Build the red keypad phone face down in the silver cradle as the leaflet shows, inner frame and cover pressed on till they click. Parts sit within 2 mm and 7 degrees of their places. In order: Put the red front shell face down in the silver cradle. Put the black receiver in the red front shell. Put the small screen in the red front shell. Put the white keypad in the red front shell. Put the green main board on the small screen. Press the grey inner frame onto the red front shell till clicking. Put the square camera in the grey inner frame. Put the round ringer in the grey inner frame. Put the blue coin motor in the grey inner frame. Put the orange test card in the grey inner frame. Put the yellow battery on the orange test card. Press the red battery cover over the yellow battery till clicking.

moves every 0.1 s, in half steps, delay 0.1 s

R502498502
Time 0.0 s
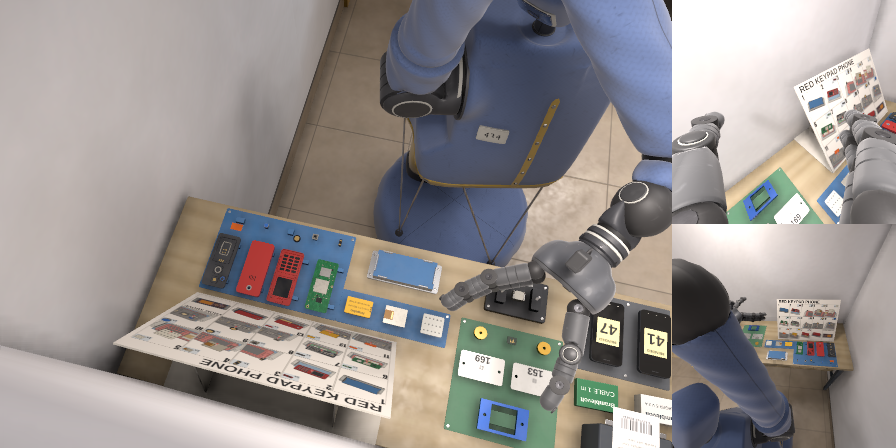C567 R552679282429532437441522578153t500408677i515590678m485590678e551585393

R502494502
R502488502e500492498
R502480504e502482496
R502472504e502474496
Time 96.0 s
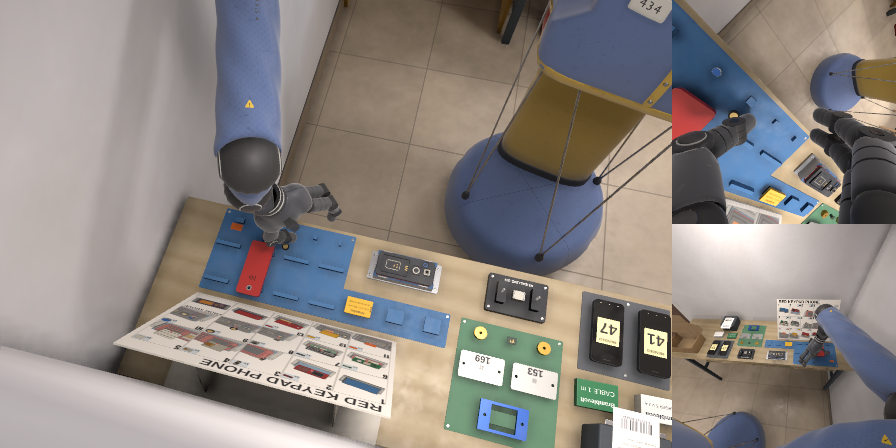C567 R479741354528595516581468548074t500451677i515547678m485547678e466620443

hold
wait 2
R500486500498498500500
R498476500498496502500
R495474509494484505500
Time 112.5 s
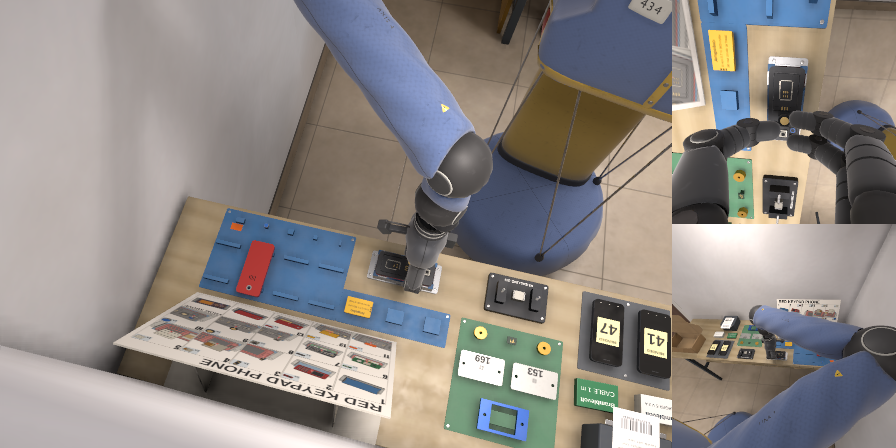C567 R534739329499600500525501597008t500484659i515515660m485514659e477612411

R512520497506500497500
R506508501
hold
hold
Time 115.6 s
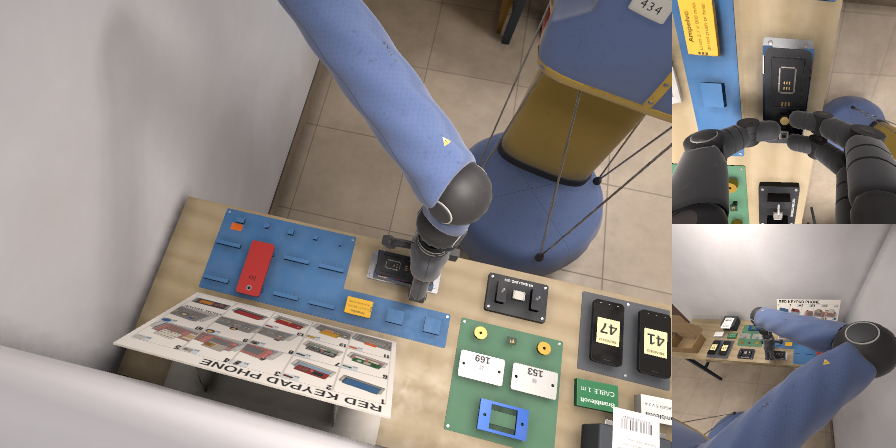C567 R536745329500600502525498597008t500484659i515515660m485514659e478616407

hold
Rt500497501
Rt500498500
Rt500499500
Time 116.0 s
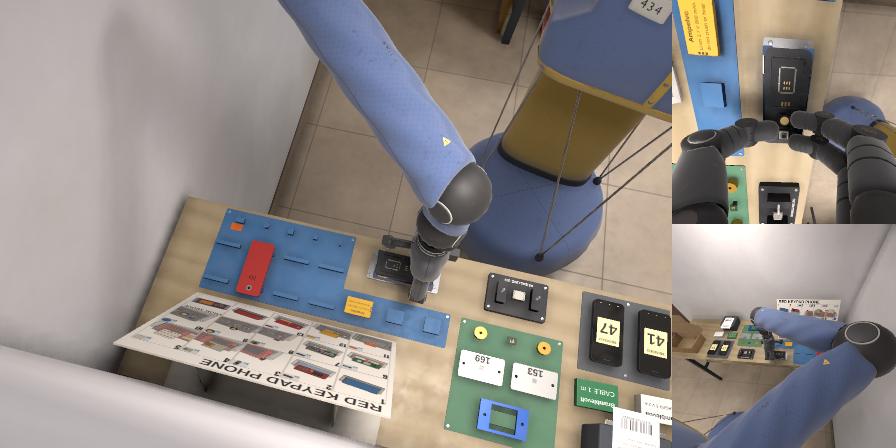C567 R536745329500600502525498597013t500482659i515517660m485516660e478616407

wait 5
R500486502t500501500i500499500
R498472502498498500500
R483462508491488505500e488480538
R464460518483476510500e479476565
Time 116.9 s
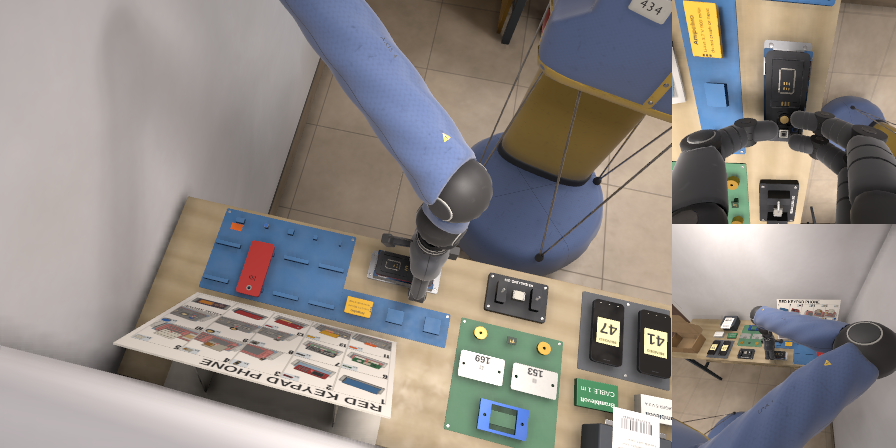C567 R535743329500600502524498597012t500482659i515517660m485516660e478615409

R445462526478466517500
R429472532474460523500
R421480533477456529500
R420484535483454530500e473510600
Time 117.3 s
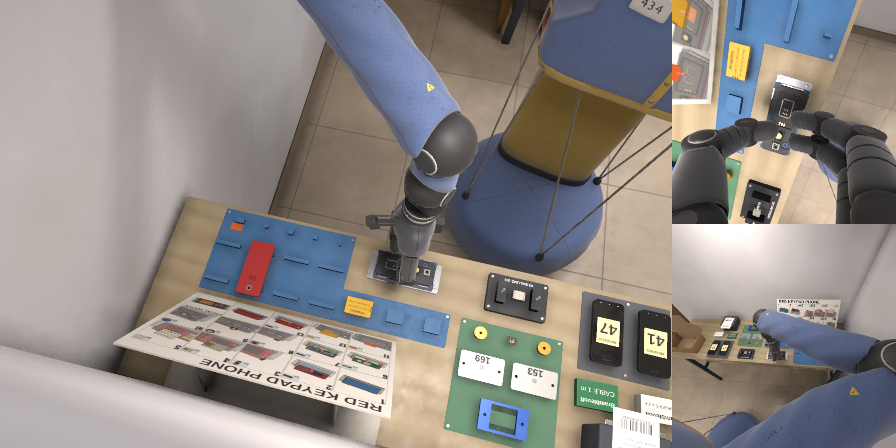C567 R523736334490598485500515599012t500482659i515516660m485516660e472611426

R418490536491452531500e478512593
R413492534498452532500e476538591
R409496535505452530500e474558594
R405500535513452525500e482546587
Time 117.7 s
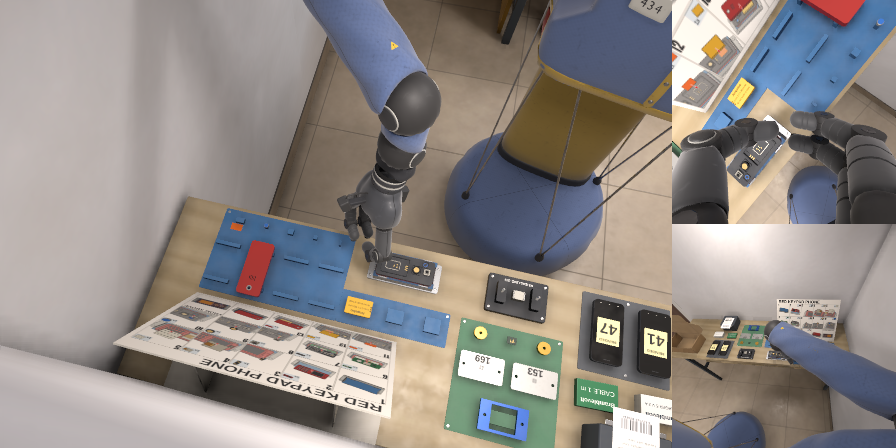C567 R504733341477593472462518591012t500482659i515516660m485516660e467615447

R405504535520452518500e490526572
R409504533525452511500e494518557
R411506530529452505500e497514541
R413512530532452496500e499508522
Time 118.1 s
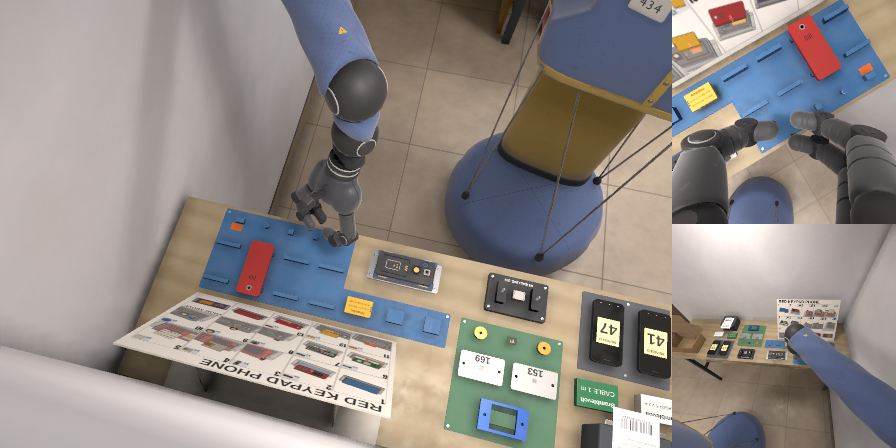C567 R483735348475594476430500572012t500482659i515516660m485516660e464621463

R415518530533454488500e499506506
R419524527530456484500e499506488
R428532522524460483500e499506474
R440540519520466484500
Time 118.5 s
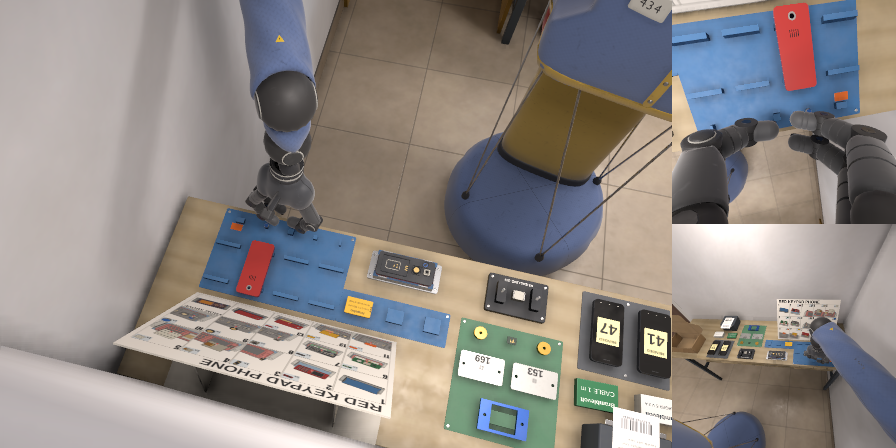C567 R465740355488599491410493542012t500482659i515516660m485516660e464623465

R463538514513478488500
R487528506506490495500
R498512502
hold
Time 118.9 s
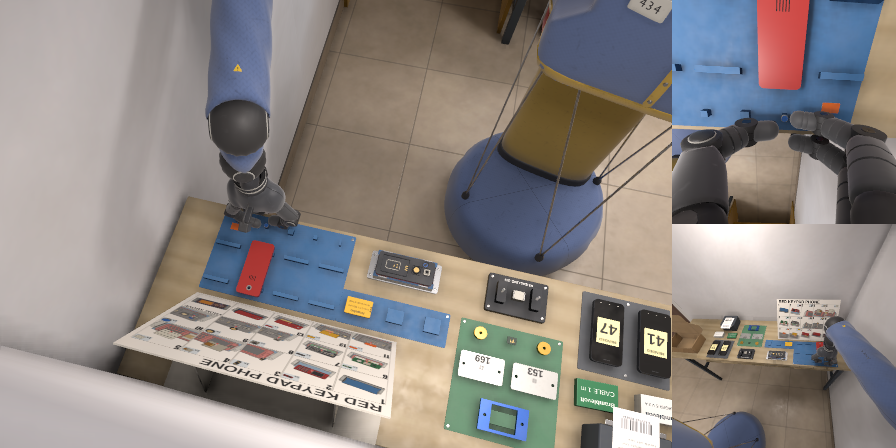C567 R456748358499600500403499525012t500482659i515516660m485516660e464624460

hold
hold
hold
hold
hold
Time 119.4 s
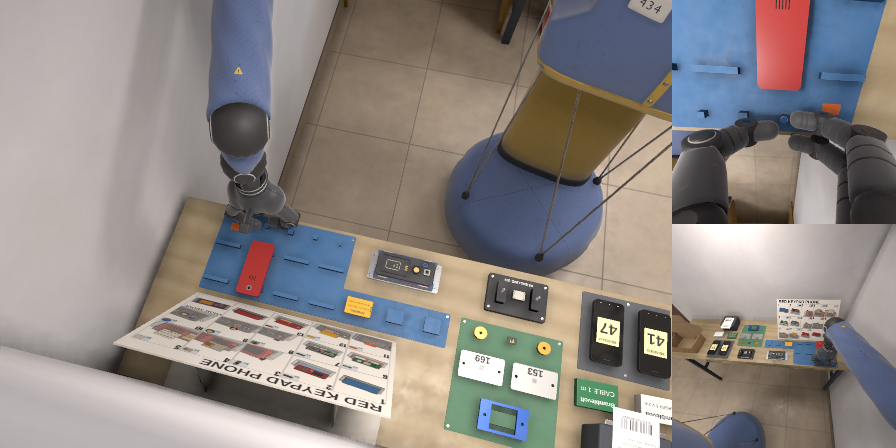C567 R456749358498600501403498525012t500482659i515516660m485516660e464625460

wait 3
R504502504
R504506504500498502500
R504506504
R504504502
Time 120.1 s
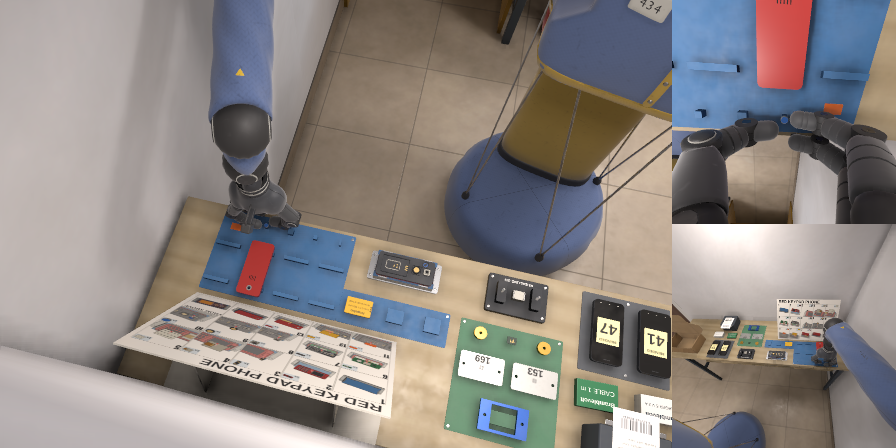C567 R456750359498600501403498524012t500482659i515516660m485516660e464625460

R502504502
R502504500
hold
R502498500
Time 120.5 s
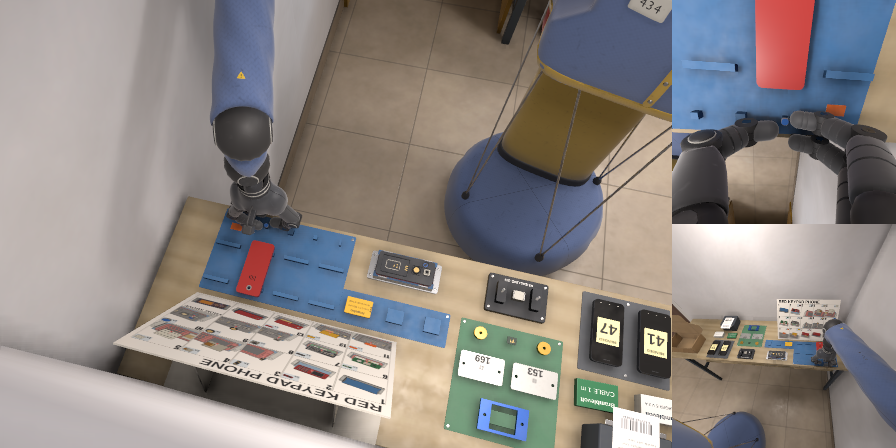C567 R456751359498600501403498524012t500482659i515516660m485516660e464626459

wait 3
R502494502
R502492502
hold
R502498502
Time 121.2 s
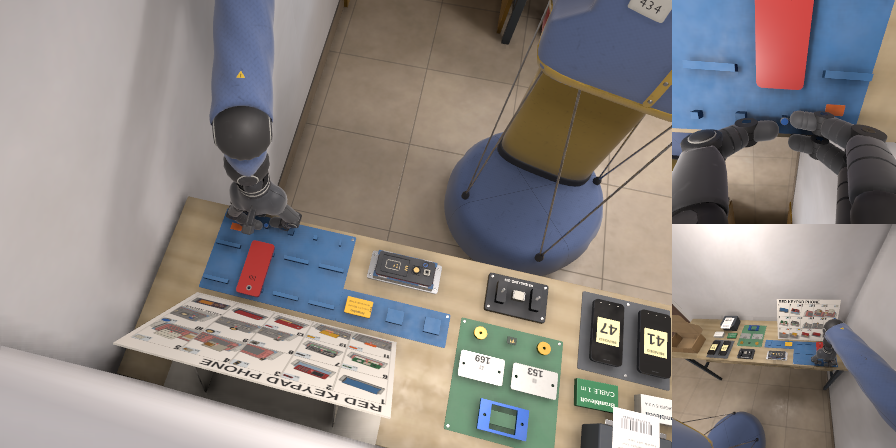C567 R456751359498600501403498524012t500482659i515516660m485516660e464626460

hold
hold
R504498500
hold
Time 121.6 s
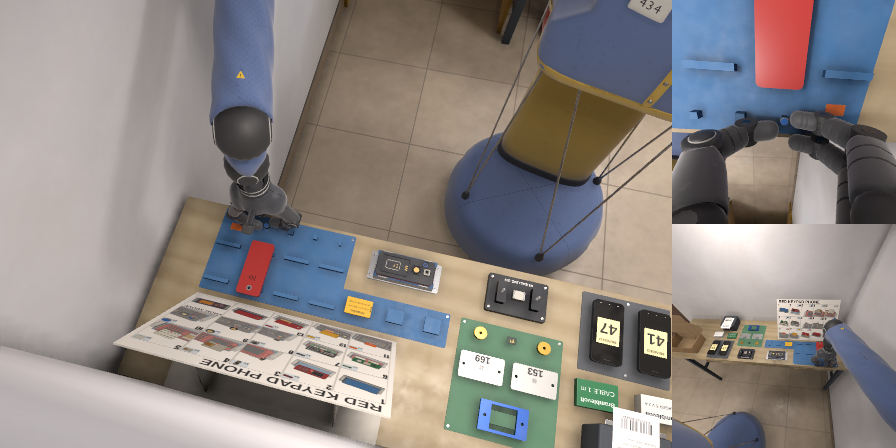C567 R456751359498600501403498524012t500482659i515516660m485516660e464626460

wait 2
Rt500505500i500495500m500496501
hold
Ri500495500m500495501
Rt500504500i500495500m500495500
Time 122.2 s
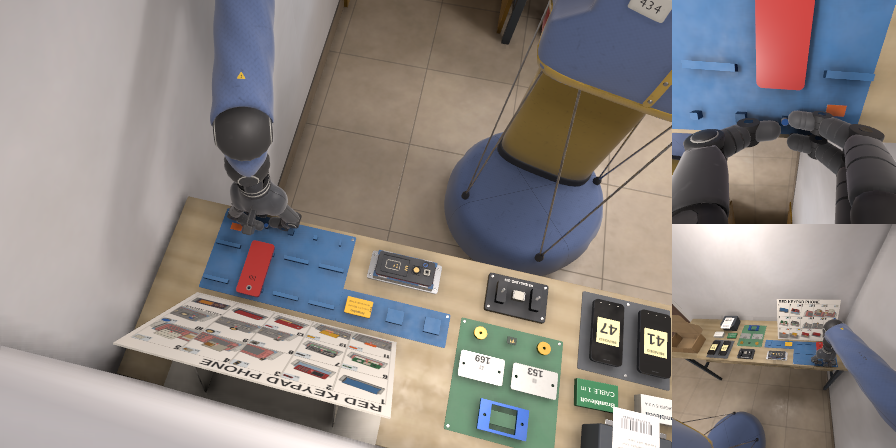C567 R456752359498600501403498524006t500486659i515513660m485514660e464626459

Rt500504500i500498500m500494500
Rt500501500i500500499
Rt500499499i500498498m500500499
hold
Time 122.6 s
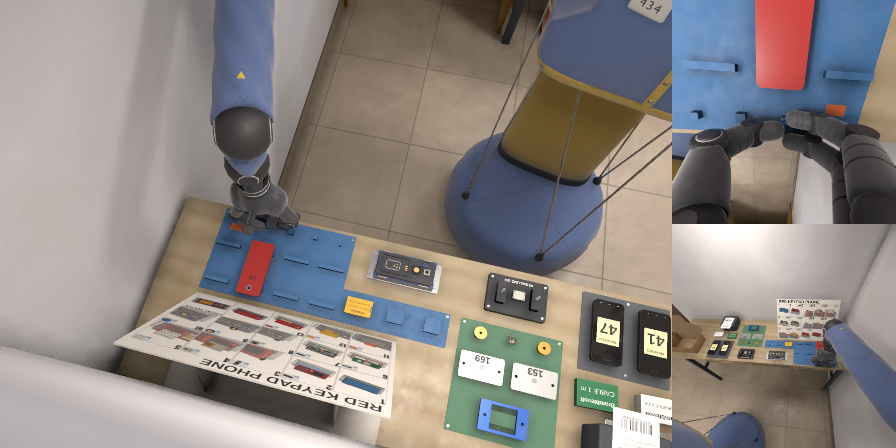C567 R456751359498600501403498524000t500489659i515512661m485508661e464626459

Rt500501499i500496499m500500499
hold
hold
R502488502
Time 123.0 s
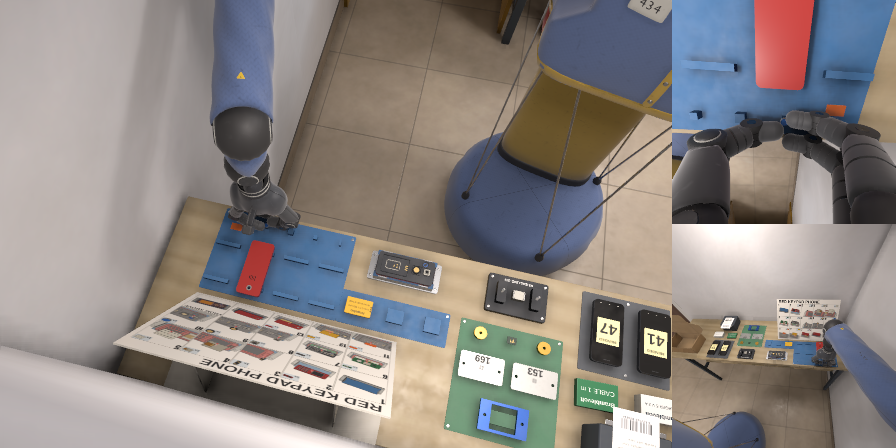C567 R456751359498600501403498524000t500488658i515511661m485508660e464626459

R504480502
R512464499498502504500
R524450495495506509500e503482512
R547444489488510516500
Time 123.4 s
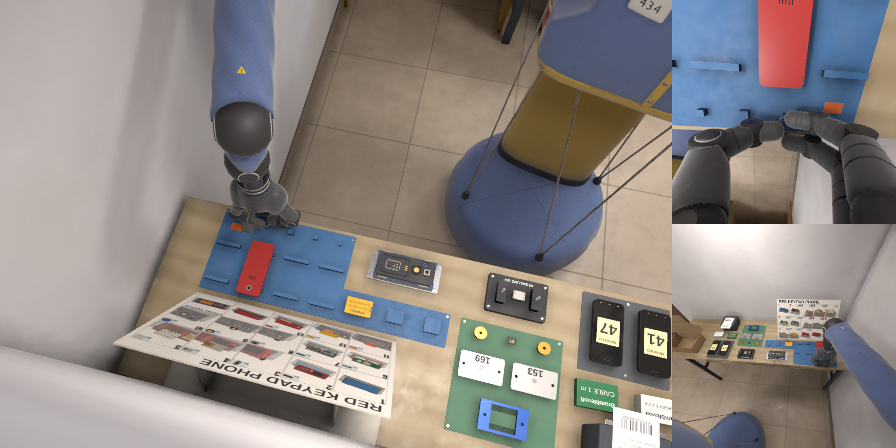C567 R457748359497600500403497525000t500488658i515510661m485508659e464625461

R573448484482514520500
R587458482478516521500
R592466477474516521500e501496506
R598476475474518517500e501492490
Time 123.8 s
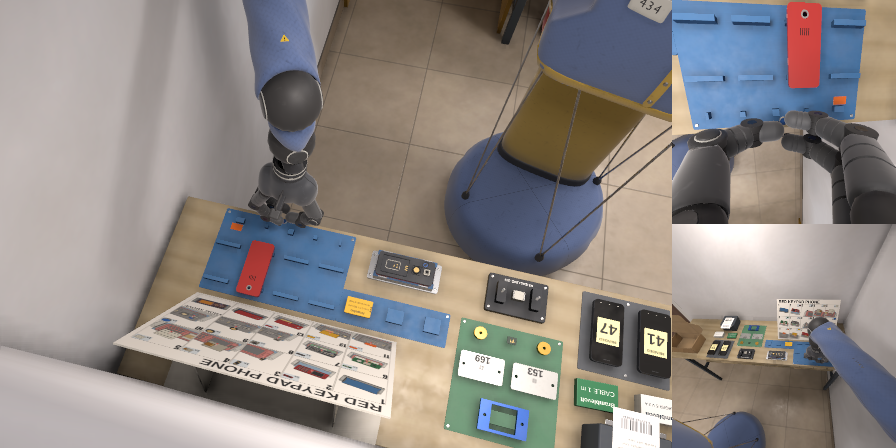C567 R470737355482598489407487535000t500488658i515510661m485508659e464622466

R606480474473520511500e503488471
R608486474478520503500
R609488471481518494500
R609494471488518487500e510482432
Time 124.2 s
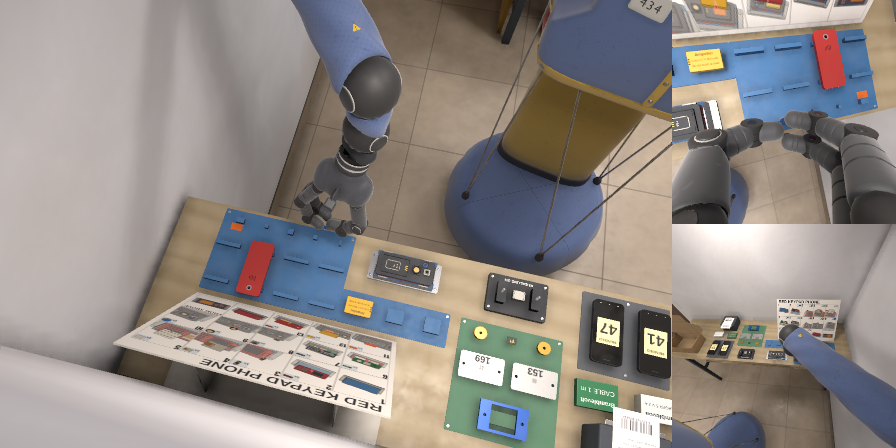C567 R491733349471592474415487551000t500488658i515510661m485508659e465618458

R607496470498518482500
R605498468507520477500
R603504468513520474500
R595510471519518474500e524490411
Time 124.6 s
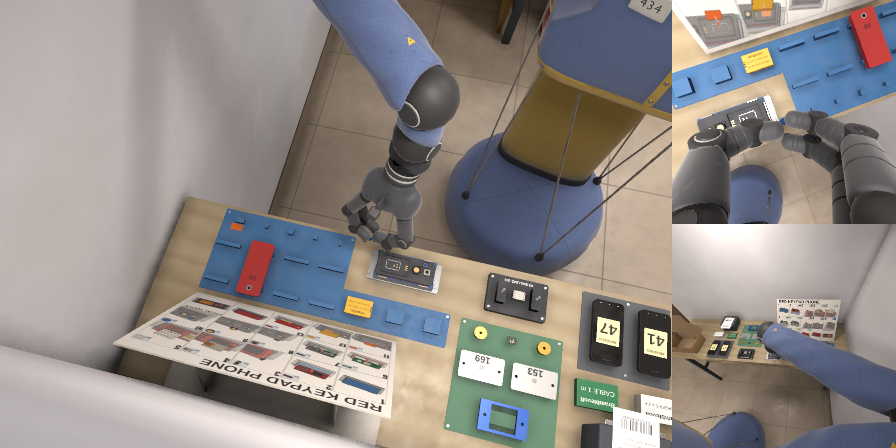C567 R514733342478594475422498563000t500488658i515510661m485508659e469613439

R587514472523516475500e528494408
R580520475526516477500e530506408
R570526476526514481500e526516414
R549530484519510488500e519520437
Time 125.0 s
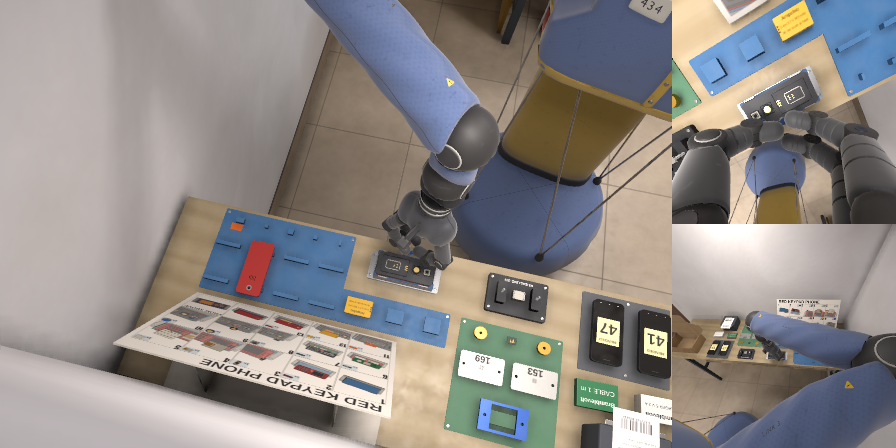C567 R533737336492599492431500573000t500488658i515510661m485508659e475611418

R527526493511506493500
R510514499
hold
hold
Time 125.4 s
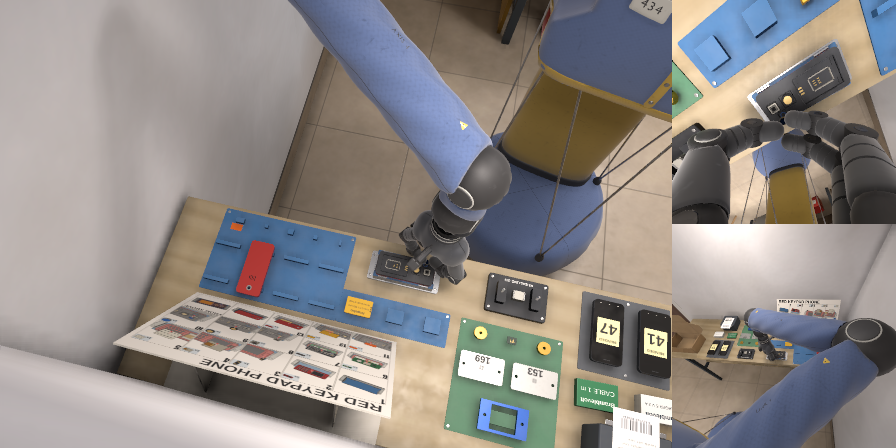C567 R540743334498600503435497576000t500488658i515510661m485508659e478614408

hold
R504498500
hold
hold
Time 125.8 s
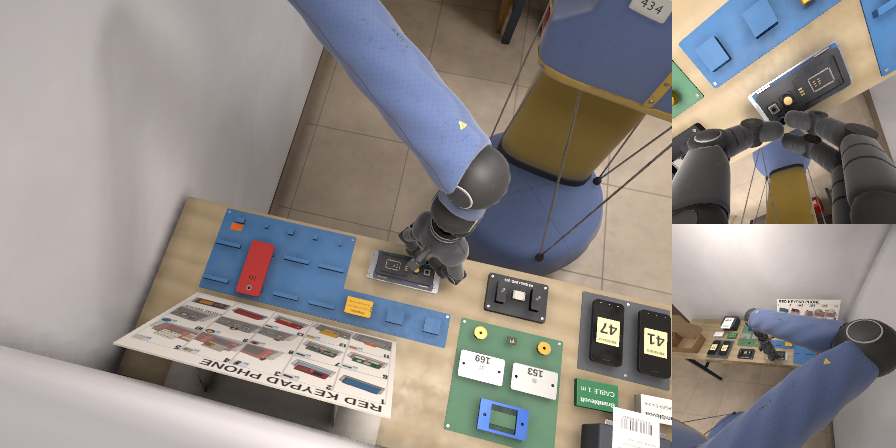C567 R540742334499600503435497576000t500488658i515510661m485508659e478614408

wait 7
R500500502
R500504502498500500500
R502508500
R502508502
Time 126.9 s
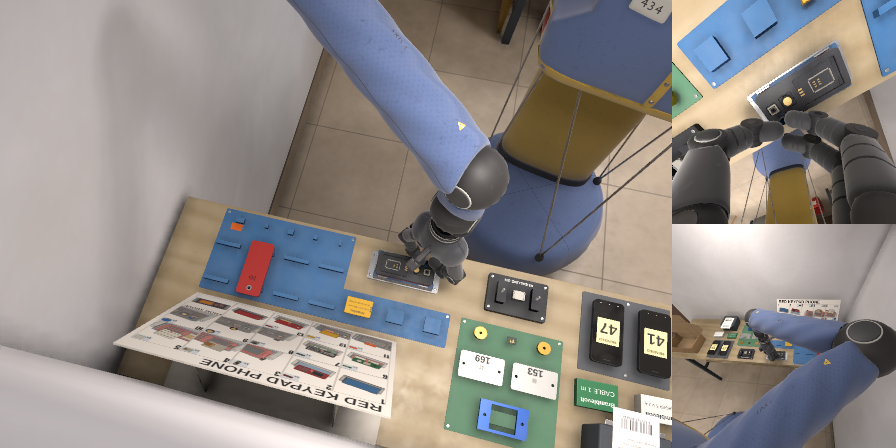C567 R540743334499600502435498576000t500488658i515510661m485508659e478614408

R502506502
R502504502
hold
hold
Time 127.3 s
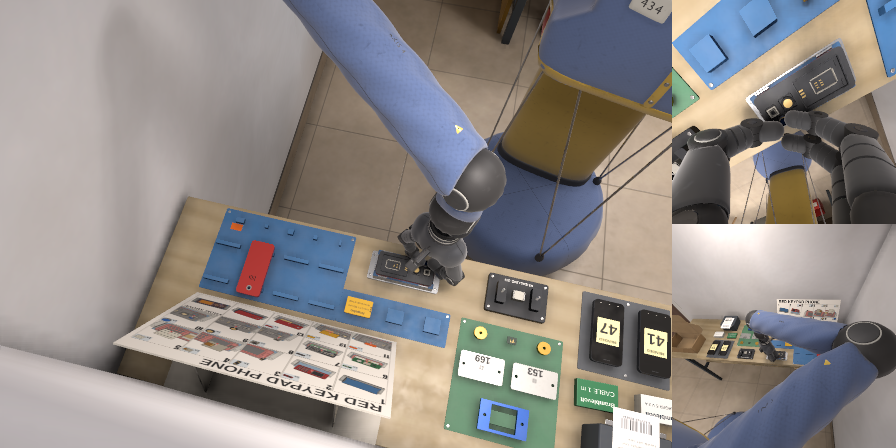C567 R540745334499600502435498576000t500488658i515510661m485508659e478616408

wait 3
Ri500499500
Rt500501500i500499500
Rt500498500i500502500m500502500
Rt500497500i500503500m500503500
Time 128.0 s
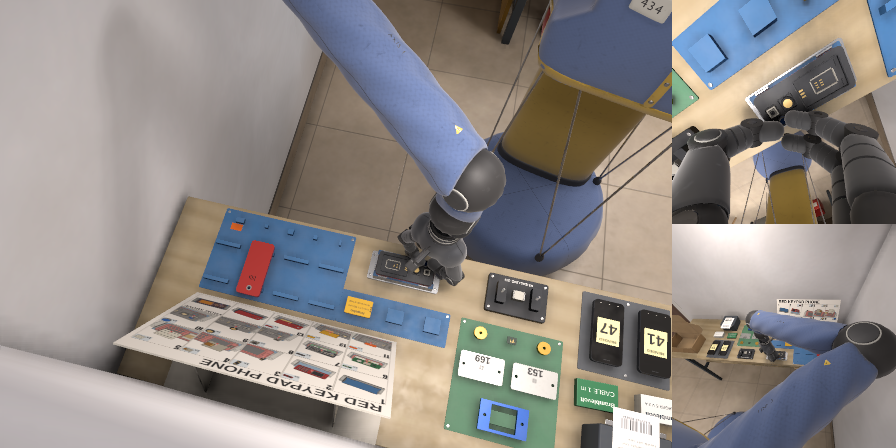C567 R540745334499600502435498576000t500488658i515510661m485508659e478616408

Rt500495500i500505500m500505500
Rt500497500i500504500m500505500
Rt500498500
Ri500501499m500503500
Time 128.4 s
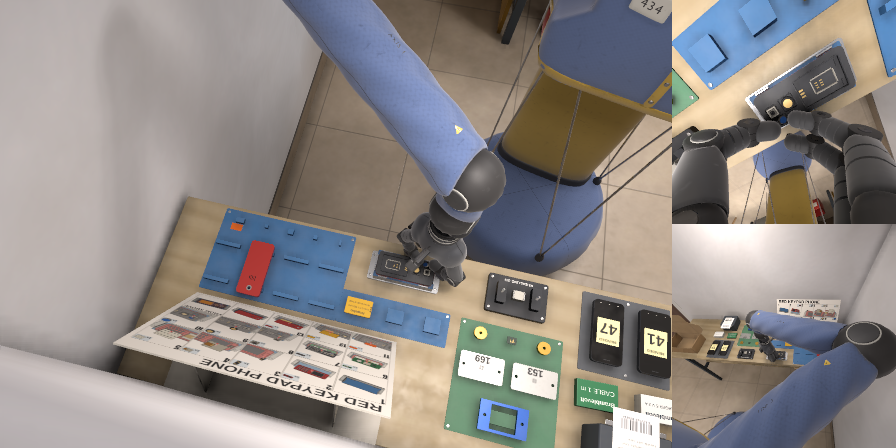C567 R540745334499600502435498576007t500484658i515514661m485512659e478616408

hold
hold
Rm500501501
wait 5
R502486500t500493500i500507500m500507500
R498472502498498500500
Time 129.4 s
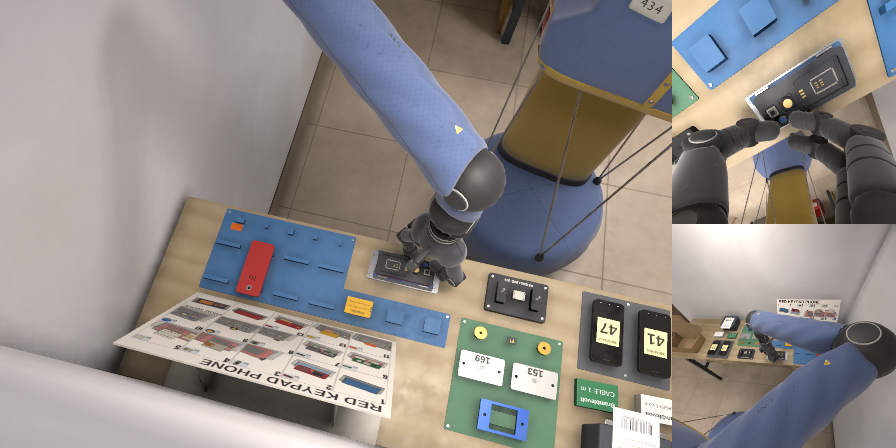C567 R540745334499600502435498576009t500484658i515515660m485515660e478616408

R479462506493494505500
R455460513485490510500
R430464520478486515500e470488592
R412472524474482519500e466498609
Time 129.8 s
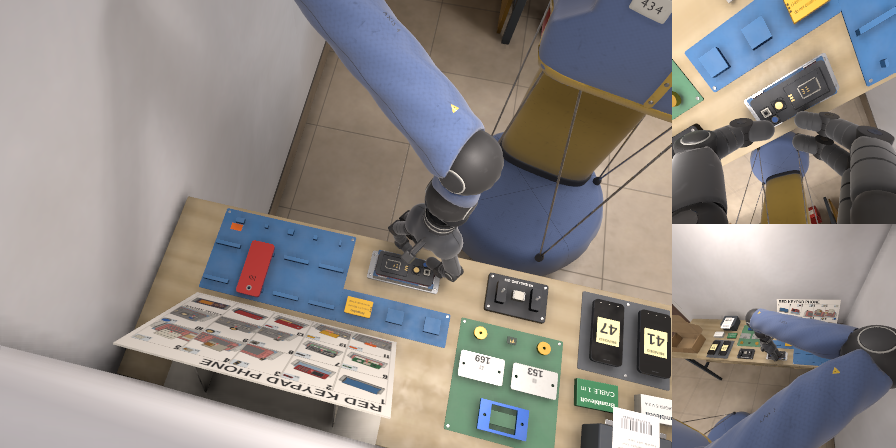C567 R535739335495600496432500573022t500477658i515522660m485522660e475612416

R404478523476480523500e468510606
R404484523481482524500e471520600
R404492523487482526500e474522594
R404492521491482525500e478528589
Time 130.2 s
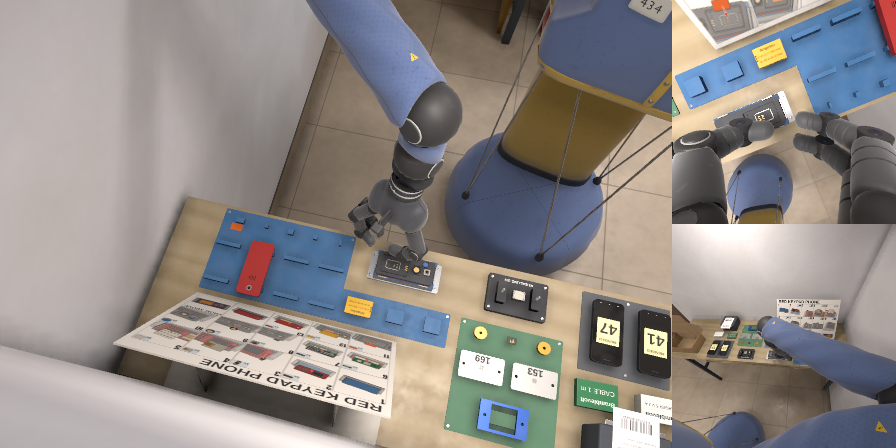C567 R514734340482596478422500563023t500477658i515522660m485522660e469613438

R402496521496482521500e483524584
R402498521502482518500
R402500519508484513500
R402502519511484509500
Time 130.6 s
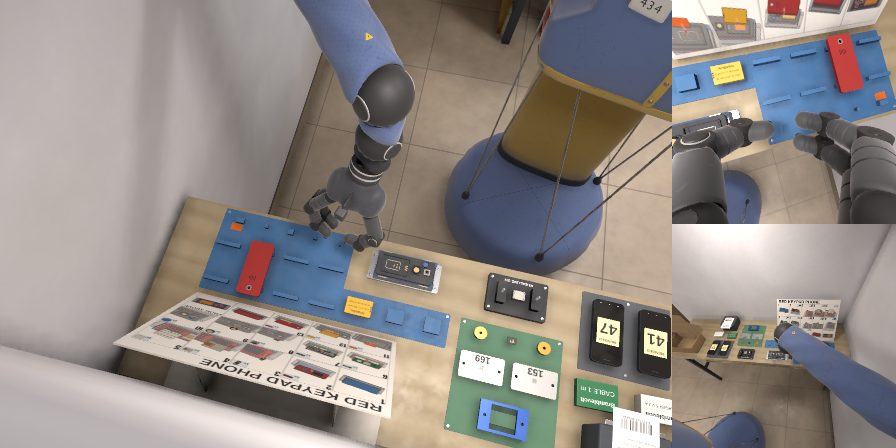C567 R492733344472592472415490551023t500477658i515522660m485522660e465618456

R402504519517482504500e495516545
R400506520520482498500e497510530
R402510519521482492500e498508518
R402514519523482487500
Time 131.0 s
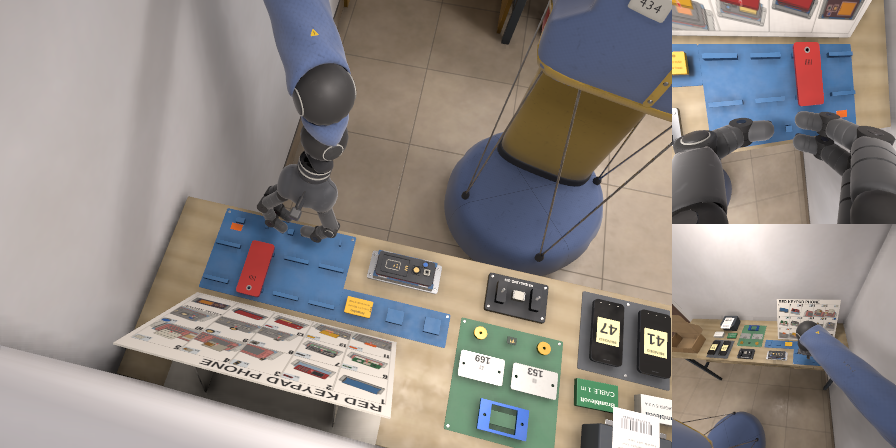C567 R470735349474594479409483538023t500477658i515522660m485522660e464621465

R401520517524482483500
R405528515524482481500
R417536514520484482500
R433542512514486484500e500510450
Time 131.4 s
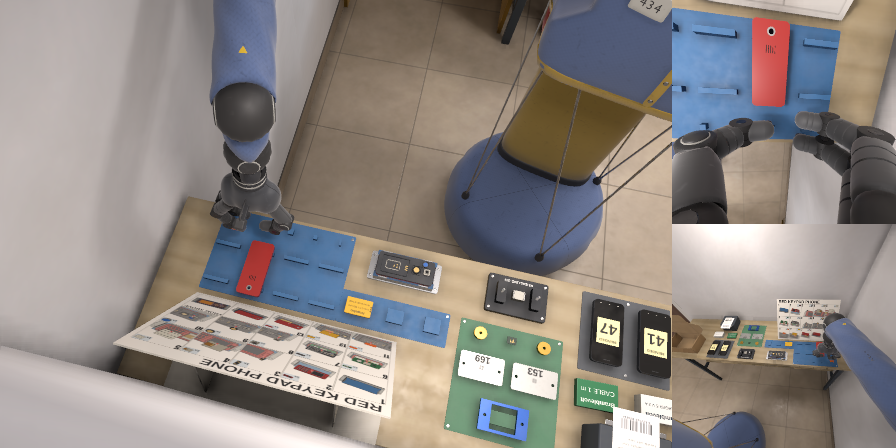C567 R448741353489599493403490522023t500477658i515522660m485522660e464622462

R461538509509492491500e501508458
R485528506504496498500
R498512502
hold
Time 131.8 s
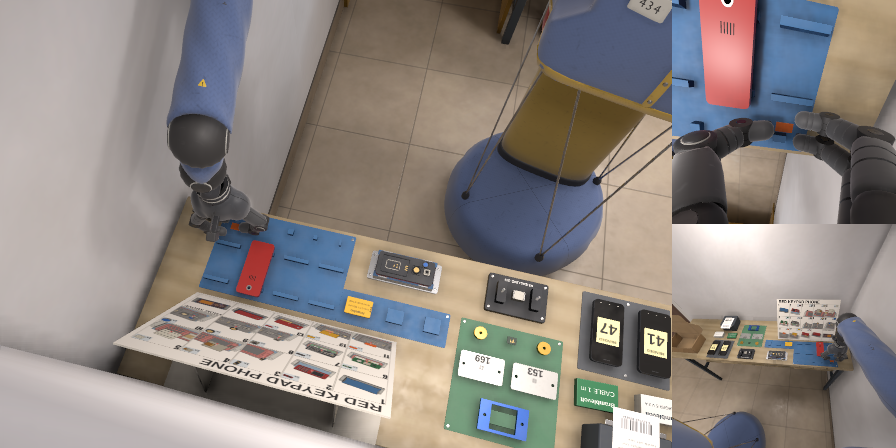C567 R438750355498600501401498515023t500477658i515522660m485522660e464624454

hold
R504496502500500500500
hold
hold
hold
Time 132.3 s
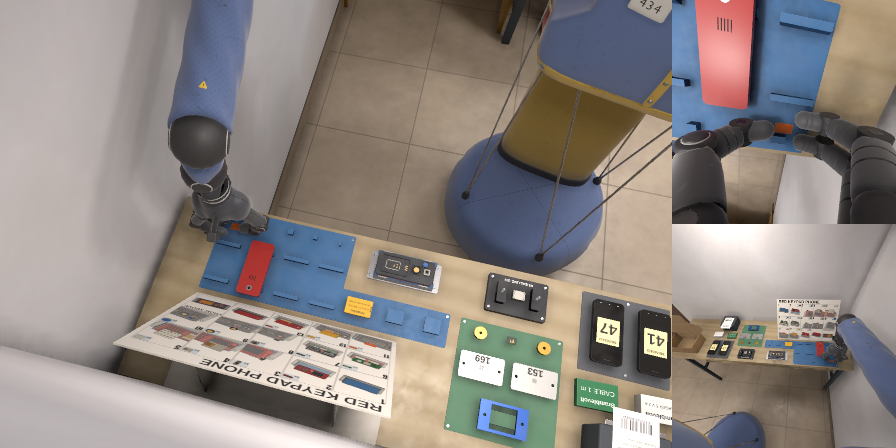C567 R438750355498600500401498515023t500477658i515522660m485522660e464624454

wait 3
R502502502
R502506504
R502510504502502500500
R502510502
R502506502
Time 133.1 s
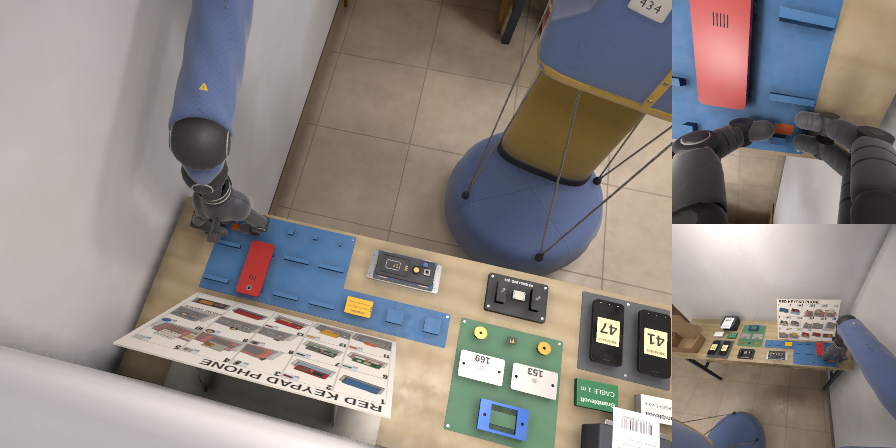C567 R438752356498600501401498515023t500477658i515522660m485522660e464625453

R502502502
hold
R502500500
hold
hold
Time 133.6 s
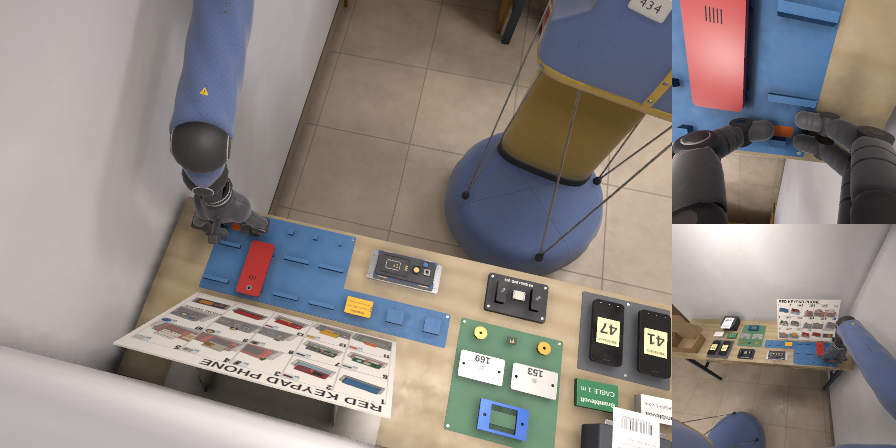C567 R438753356498600501401498516023t500477658i515522660m485522660e464625453

Rt500499501
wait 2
Rt500505501i500496500m500495500
hold
Ri500495500m500495500
R502500502500500502500t500498500i500495500m500499500
hold
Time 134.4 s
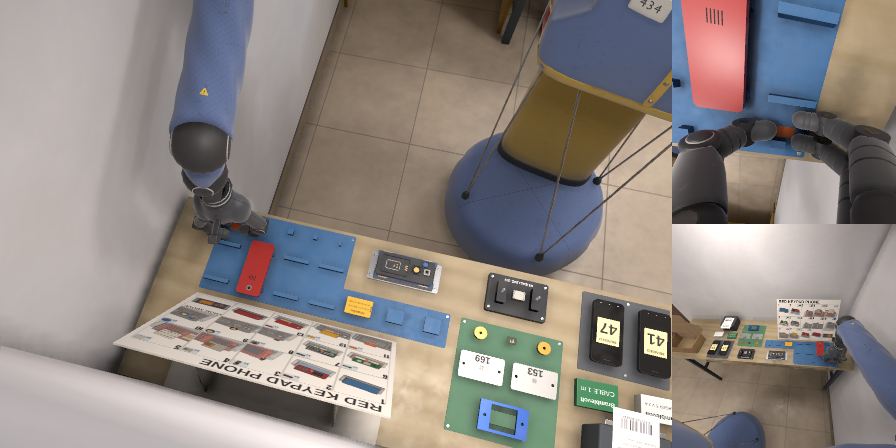C567 R438753356498600501401498515017t500480659i515518660m485520661e464625453

Ri500495500m500500499
Ri500495500
hold
Ri500496500
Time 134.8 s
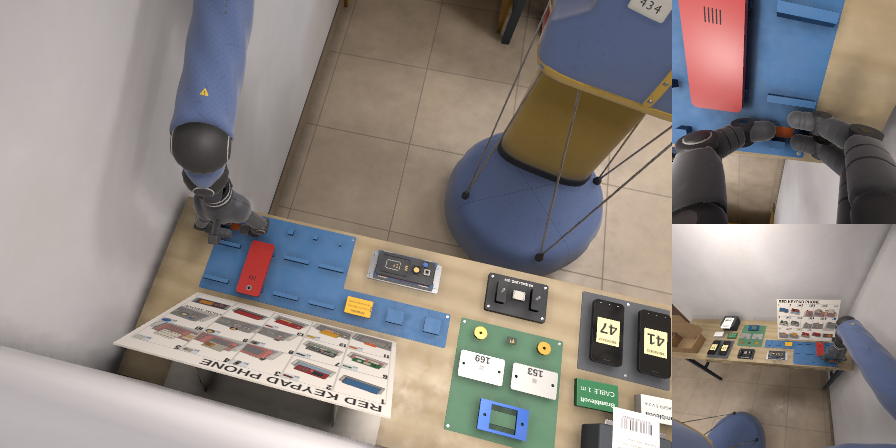C567 R438753356497600501401497516015t500479657i515513660m485519660e464625453

Ri500496500
Rt500501501i500501500
Rt500503500i500500499m500498500
Rm500497500
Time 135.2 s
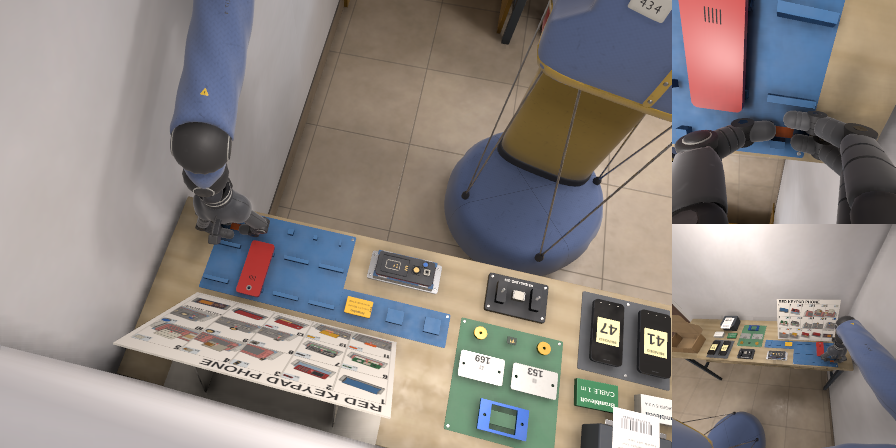C567 R438753356497600501401497516013t500480658i515510659m485520660e464625453

Ri500499500m500497499
Rt500503499i500499500m500496499
hold
Ri500499500
R502496502
R502488502
R506474499498500502500
R512458499496500504500
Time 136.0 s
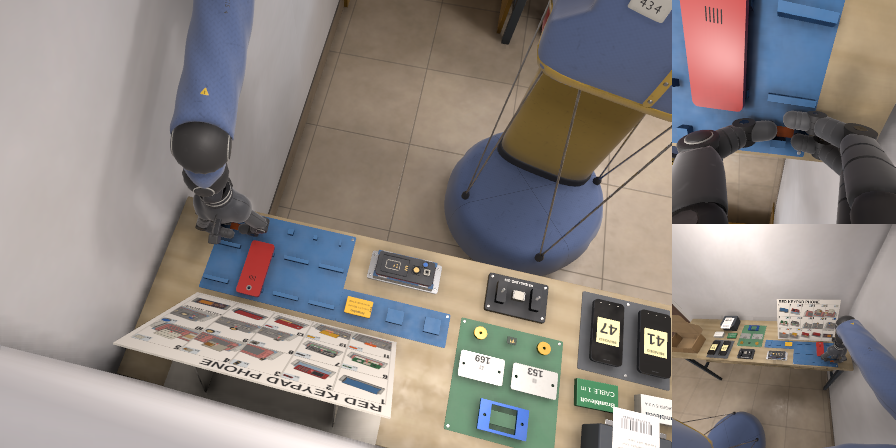C567 R438752356497600501401497515012t500480658i515508659m485520661e464625454

R530446495493500509500
R557438489488500517500
R578440481483500524500e501486544
R592452477479500527500e501490540
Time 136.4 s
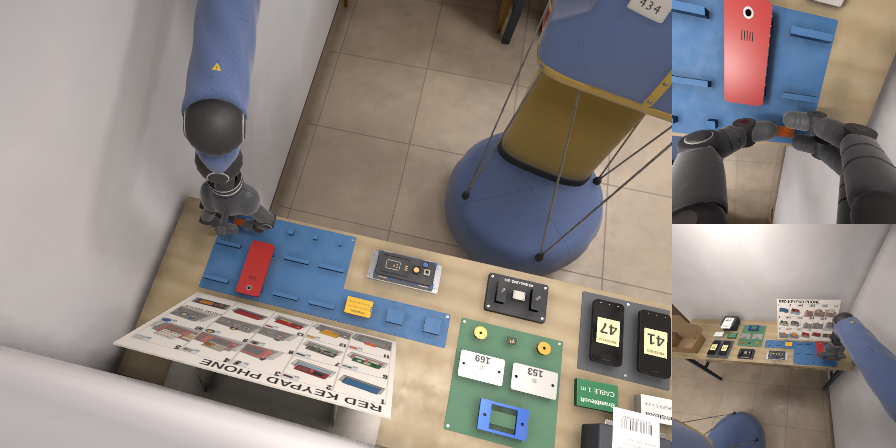C567 R444743354490599496402491516012t500480658i515508659m485520661e464622460

R600464476477500525500e499510524
R604474476478500521500e495524513
R604480474481498514500e497516492
R605484472485498506500e501498474
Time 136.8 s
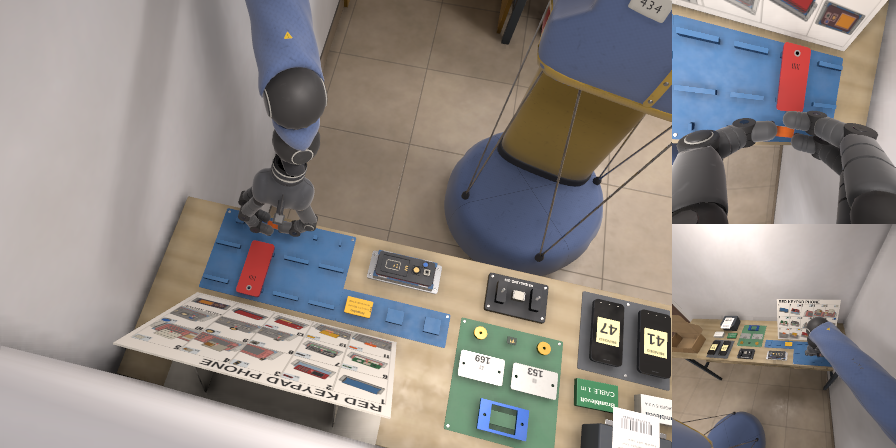C567 R464734348471594480405475519012t500480658i515508659m485520661e464622465

R605488470e503490453
R605492472497498492500i500499500m500495497e506486445
R603498470504498485500e509482435
R603500470512498481500e513480420
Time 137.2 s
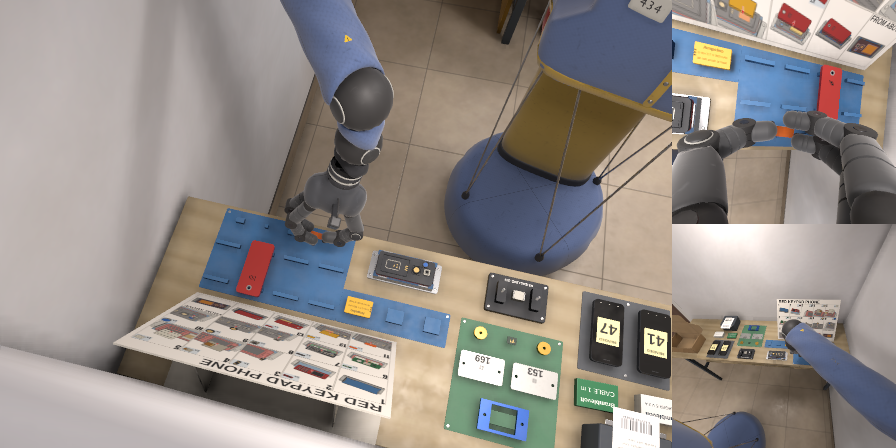C567 R487732342470591473405475520011t500480658i515508659m485520661e465620455

R601506468520498478500e518482407
R597512469525500475500e523488399
R589518472527500475500e529482398
R579524473528500479500e531486400
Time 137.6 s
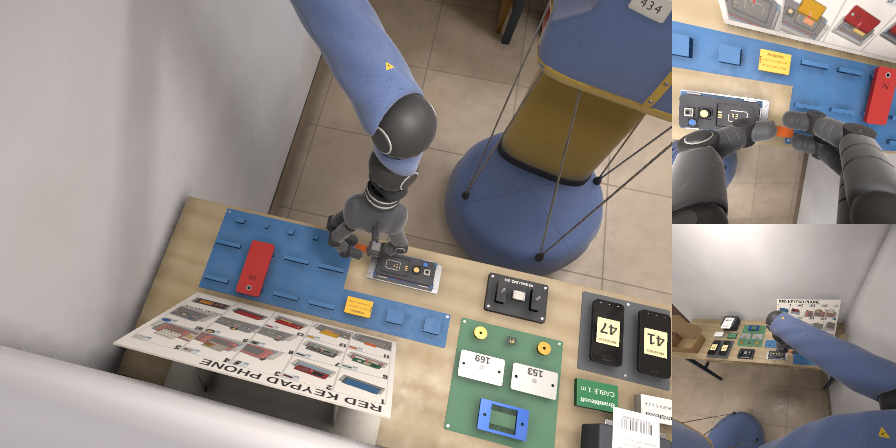C567 R508734335485598485402487517011t500480658i515507659m485520660e469615435

R560528481522500483500e525500421
R537530490513500490500e513516452
R516520496506500495500
R504508502
